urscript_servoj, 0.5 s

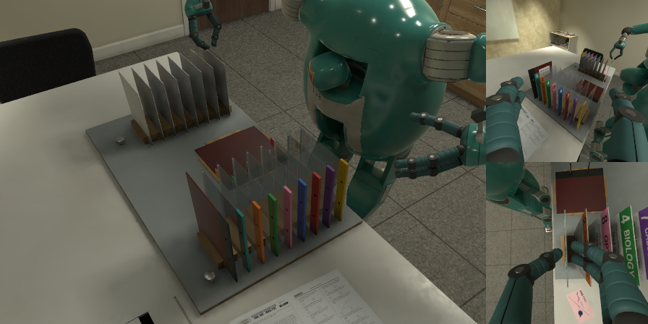R joints 80 138 -90 119 138 -72 -8, 213 -456 256, 3 46 -89, 99 -12 -3, 12, tips 0 -15 145, 12 14 146, -12 14 146. L joints 113 136 -108 120 -7 60 -172, 328 335 403, 40 -87 -27, -89 -44 9, 126, tips 0 75 145, 12 -74 147, -12 -74 147. Torso joints 468. Base. Camera 992 632 947, -48 -57 -67, -76 65 0
servoj([1.3935, 2.4103, -1.5711, 2.0700, 2.4087, -1.2638, -0.1350]) # right
rq_move(230) # right
set_thumb([0.000, -0.015, 0.145]) # right
set_index([0.012, 0.014, 0.146]) # right
set_middle([-0.012, 0.014, 0.146]) # right
servoj([1.9744, 2.3709, -1.8837, 2.0986, -0.1202, 1.0455, -3.0019]) # left
rq_move(0) # left
set_thumb([0.000, 0.075, 0.145]) # left
set_index([0.012, -0.074, 0.147]) # left
set_middle([-0.012, -0.074, 0.147]) # left
set_torso([0.468])
set_base([0.000, 0.000, 0.0000])

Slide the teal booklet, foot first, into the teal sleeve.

servoj([1.3684, 2.3743, -1.6674, 2.0753, 2.3833, -1.1586, -0.1909]) # right
rq_move(248) # right
set_thumb([0.000, -0.011, 0.145]) # right
set_index([0.012, 0.010, 0.146]) # right
set_middle([-0.012, 0.010, 0.146]) # right
